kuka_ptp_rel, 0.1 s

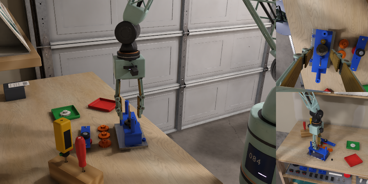R joints 38 31 125 0 25 -112, 506 -373 986, -1 1 -100, 96 -29 -1, 66. Torso joints 167. Camera 932 542 1482, -42 -83 -37, -89 45 0

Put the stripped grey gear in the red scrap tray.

PTP_REL {A1 0.03, A2 0.59, A3 0.23, A4 0.01, A5 -0.83, A6 -0.04}
